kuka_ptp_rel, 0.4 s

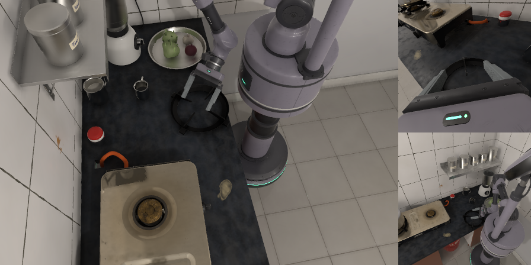R joints 27 71 138 100 78 -53, 365 56 91, 55 59 -59, 73 -68 0, 106. Torso joints 281. Camera 490 777 1104, -9 -49 -87, -98 18 0

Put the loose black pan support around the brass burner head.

PTP_REL {A1 -2.82, A2 2.19, A3 -1.79, A4 1.96, A5 1.98, A6 -0.13}
GRIP(65.9)
